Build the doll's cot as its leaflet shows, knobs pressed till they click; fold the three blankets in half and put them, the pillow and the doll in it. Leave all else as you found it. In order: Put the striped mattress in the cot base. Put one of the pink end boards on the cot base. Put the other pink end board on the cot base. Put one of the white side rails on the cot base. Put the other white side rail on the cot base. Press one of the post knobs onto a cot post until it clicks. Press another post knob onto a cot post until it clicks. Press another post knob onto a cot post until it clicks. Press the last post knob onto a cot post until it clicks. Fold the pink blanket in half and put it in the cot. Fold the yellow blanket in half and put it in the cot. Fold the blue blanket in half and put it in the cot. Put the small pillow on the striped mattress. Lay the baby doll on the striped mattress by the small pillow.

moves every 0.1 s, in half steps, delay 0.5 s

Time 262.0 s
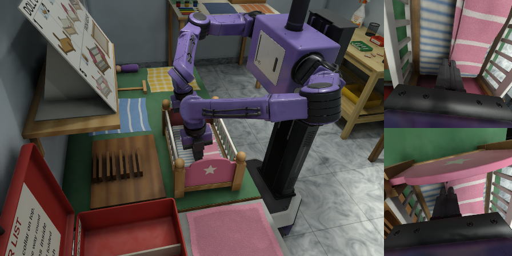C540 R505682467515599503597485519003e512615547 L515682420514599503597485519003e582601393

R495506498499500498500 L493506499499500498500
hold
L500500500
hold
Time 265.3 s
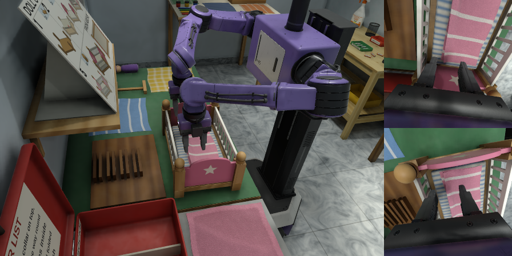C540 R502663467504600500598496519051e513605549 L512663419504600501598496520051e587595392

R512474502
L505488502
hold
L500498500
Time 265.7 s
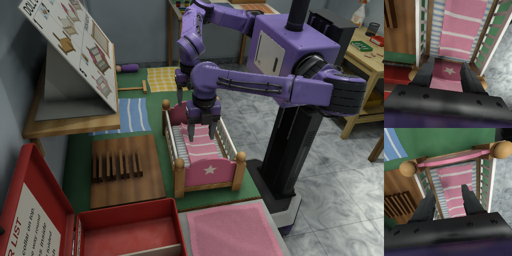C540 R507653468501600500598499519055e514598551 L517653420501600500598499520055e594593391

hold
R501500502
B500500497
B500500487
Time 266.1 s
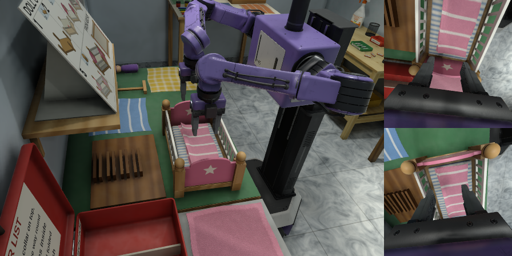C540 R508651468501600500598499519055e515596551 L518651420500600500598500520055e596592391

B500500472
R497500503 L497500503 B500500457
B500500445
R498500505 L498500505 B500500436
B500500430
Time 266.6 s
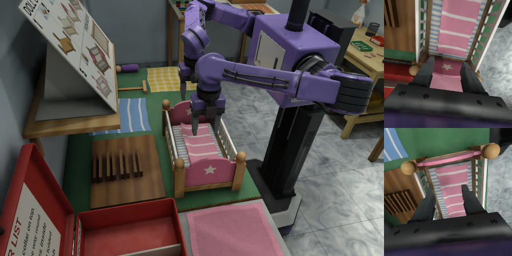C540 R508651469501600500598499518055e515596553 L517651421500600500598500519055e594592391

L499500503 B500500427
L499500503500502500500 B500500427
B500500429
B500500435
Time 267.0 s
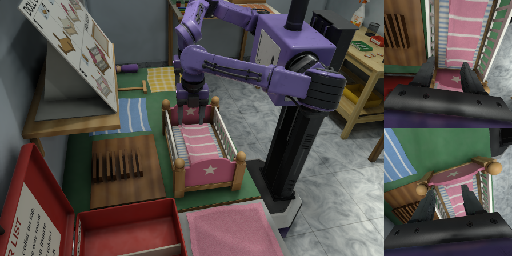C540 R500651489501600500600499500055e522596567 L500651441500600500600500501055e575592396

L502498499 B501500444
B501500456
L500500496 B500500469
L500500496 B500500483
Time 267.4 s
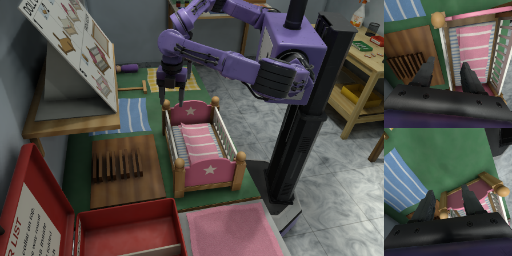C540 R496651511501600500598499481055e534596586 L487651464500600500598500481055e548592407

R500498496 L502500495500498500500
hold
hold
hold
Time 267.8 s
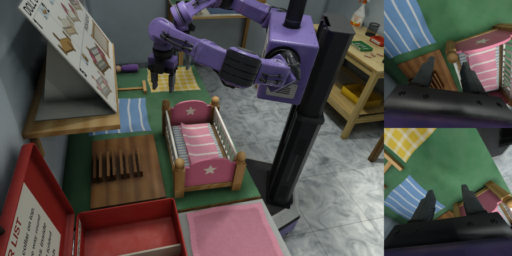C540 R496651528501600500595499468055e544596597 L480651482500600500594500467055e533592417

hold
R499500513500498500500 L504500514500498500500
R495502528500494500500 L505502526500494500500
R490504548500490500500 L507504547500490500500
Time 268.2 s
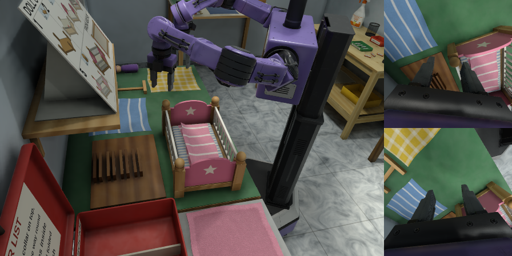C540 R496651528501600500594499467055e545596597 L480651483500600500594499467055e532592418

R487508566500486500500 L508506566500486500500
R483510588500482500500e511520563 L511508589500484500500
R481510604500480500500e516526574 L513510603500480500500
R478510613500478500500e519530577 L515512613500478500500
